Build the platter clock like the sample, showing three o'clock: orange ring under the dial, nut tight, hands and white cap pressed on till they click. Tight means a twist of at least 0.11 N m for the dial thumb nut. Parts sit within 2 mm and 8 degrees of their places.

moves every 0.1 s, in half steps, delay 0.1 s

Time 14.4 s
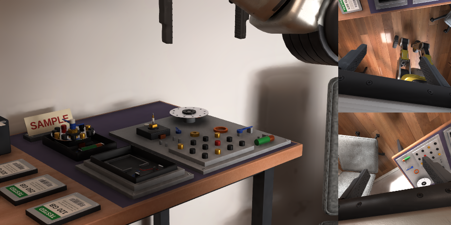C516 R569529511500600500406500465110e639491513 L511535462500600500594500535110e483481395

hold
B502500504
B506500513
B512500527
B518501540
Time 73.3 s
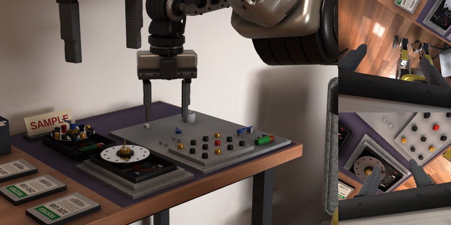C516 R501582513499600500599501516060e555520560 L476535433500600500557500582110e492481362

R592514541500474497500
R592518541500474497500
R592520541500474500500
R591522540500472500500e596502530
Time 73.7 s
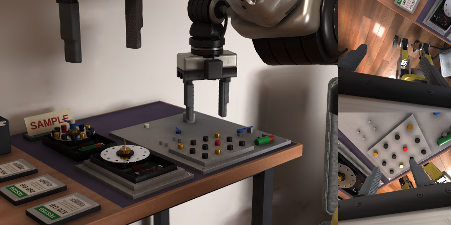C516 R521585522500600500594500535060e574521570 L476535433500600500557500582110e492481362

R588526540500474500500e599502525
R587528538501474499500
R583530536500476497500
R574532533499478499500
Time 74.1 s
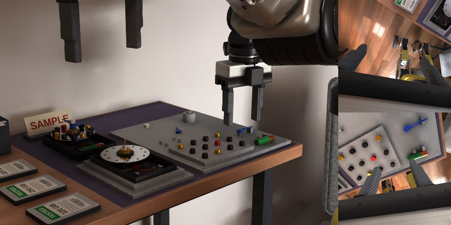C516 R537590529499600500586500551060e590522573 L476535433500600500557500582110e492481362

R557530525500482500500
R539528517501486499500
R518520508
R505512503500498500500
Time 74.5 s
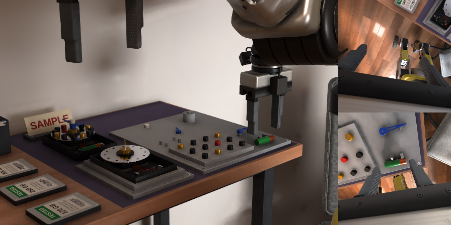C516 R548597534500600500579500562060e607525573 L476535433500600500557500582110e492481362

R499508501
hold
R500502500
hold
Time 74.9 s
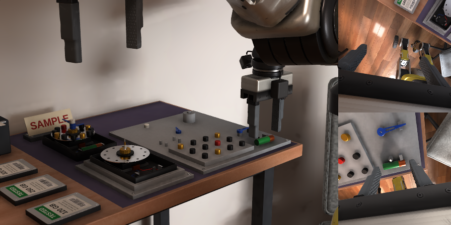C516 R548598535500600500579500562060e607525573 L476535433500600500557500582110e492481362

hold
R499510499
R500518497500502500500
R500520497
R500516500
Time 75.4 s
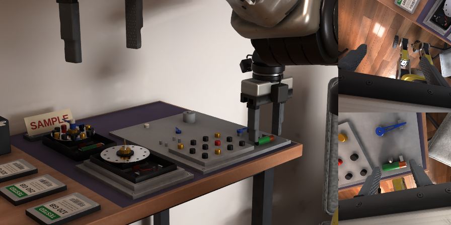C516 R548600534500600500579500561060e606526573 L476535433500600500557500582110e492481362

R500510500
R500504500
hold
R500500500500500500486
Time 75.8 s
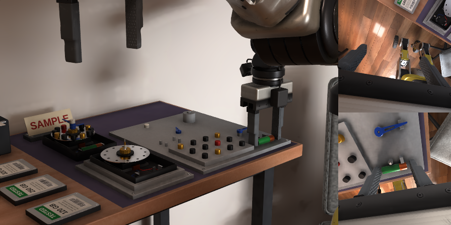C516 R548602534500600500579500561060e606527573 L476535433500600500557500582110e492481362

hold
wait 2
R500498500500500500495
R500488500
R497476503
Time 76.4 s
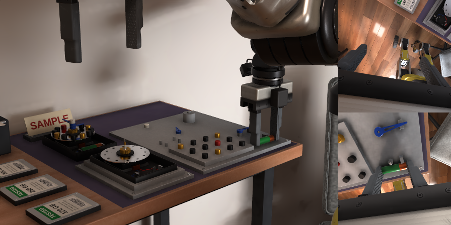C516 R548602534500600500579500561049e606527573 L476535433500600500557500582110e492481362

R488460513
R473450527
R456464544e484480503
R445488556e470486502
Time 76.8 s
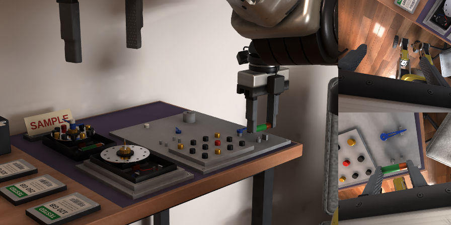C516 R545594537499600500579500561049e606524573 L476535433500600500557500582110e492481362

R442508559
R447518555500500500500
R456524547
R464524537
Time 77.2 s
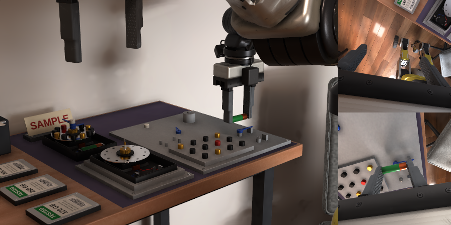C516 R534594549500600500579500561049e599523574 L476535433500600500557500582110e492481362

R474522525
R483522517
R492520509
R499514501
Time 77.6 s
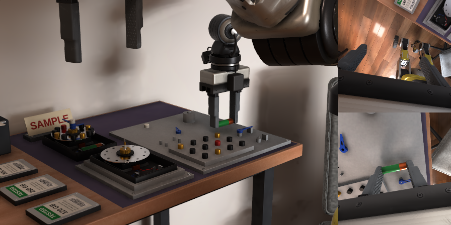C516 R527600556500600500579500561049e594526574 L476535433500600500557500582110e492481362

R501510499
R501506499
R500504500
R500502500500500500510
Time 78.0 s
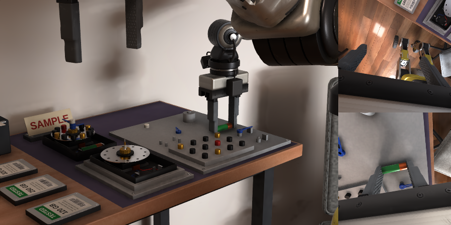C516 R528602555500600500579500561049e594526573 L476535433500600500557500582110e492481362

R500500500500500500509
hold
hold
hold
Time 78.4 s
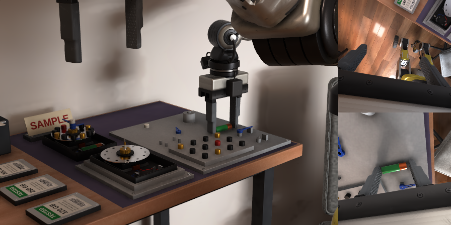C516 R527602555500600500579500561058e594526573 L476535433500600500557500582110e492481362

hold
R500488500
R500478500500498500500
R500482500500486500500
R500492500500472500500
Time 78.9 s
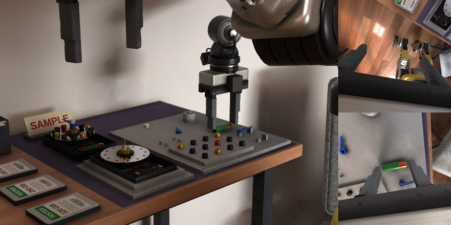C516 R527599555500600500578500562058e595525574 L476535433500600500557500582110e492481362

R500498500500466500500
R500498500500464500466
R500498500500464500500e494492500
R500498500500464500500
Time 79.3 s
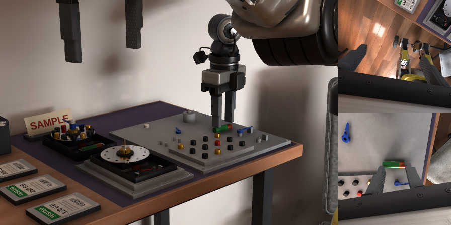C516 R528599555500600500560500580027e595525574 L476535433500600500557500582110e492481362

R500498500500462500500
R500498500500462500500
R500496500500464500500
R500496500500464500500
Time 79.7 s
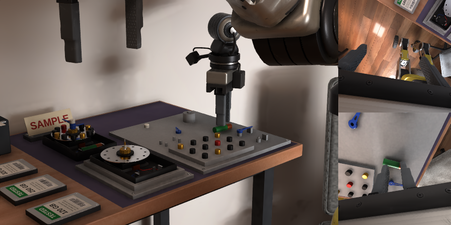C516 R527598555500600500532500595024e595524574 L476535433500600500557500582110e492481362

R500498500500464500500
R500498500500464500500
R500498500500464500500
R500498500500464500500
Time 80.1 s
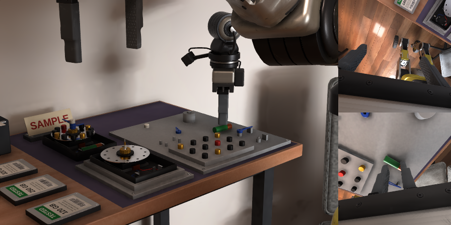C516 R527598555500600500509500600024e595524574 L476535433500600500557500582110e492481362

R500498500500464500500
R500498500500464500500
R500498500500464500500
R500498500500464500500e499490501
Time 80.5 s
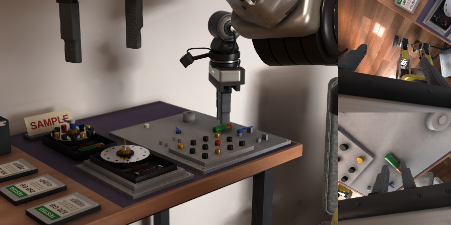C516 R527597555500600500478500598024e595524574 L476535433500600500557500582110e492481362

R500496500500464500500
R500496500500464500500
R500498500500466500500
R500500500500470500500
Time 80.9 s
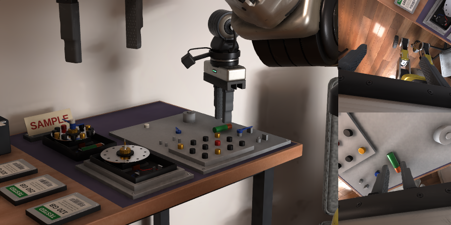C516 R527596555500600500456500590024e595522574 L476535433500600500557500582110e492482362

R500500500499478499500
R500498500499486499500
R500500500500488500500
R500502500501488501500
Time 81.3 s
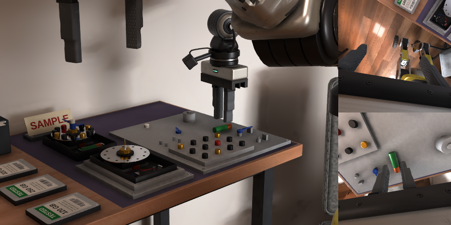C516 R527596555500600500441500581024e595522574 L476535433500600500557500582110e492482362

R500504500
R500508500
R500508500
R500506500
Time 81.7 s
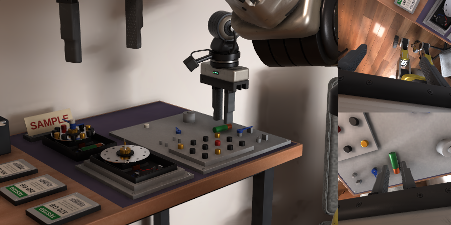C516 R527597555500600500439500579024e595523574 L476535433500600500557500582110e492482362

hold
hold
hold
R500508500
R499518499500498500500
